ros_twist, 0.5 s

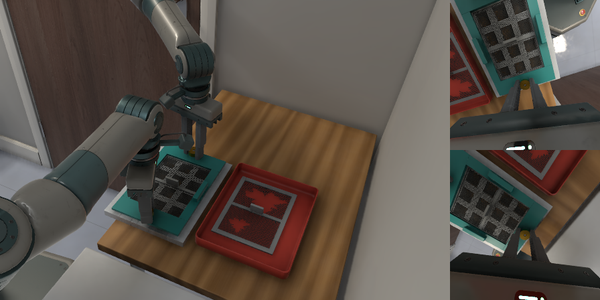R 476 136 795, 0 0 -100, 30 -95 0, 25. L 505 357 795, 0 0 -100, -95 30 0, 25. Base. Camera 761 -407 1515, -17 73 -66, 96 27 6

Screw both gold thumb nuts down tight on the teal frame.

right_twist: {linear: {x: 0.000, y: 0.000, z: 0.000}, angular: {x: 0.01, y: 0.01, z: -0.59}}
right_gripper: {position: 0.015}
left_twist: {linear: {x: 0.000, y: 0.000, z: 0.000}, angular: {x: 0.01, y: 0.00, z: -0.60}}
left_gripper: {position: 0.017}
cmd_vel: {linear: {x: 0.000, y: 0.000}, angular: {z: 0.000}}
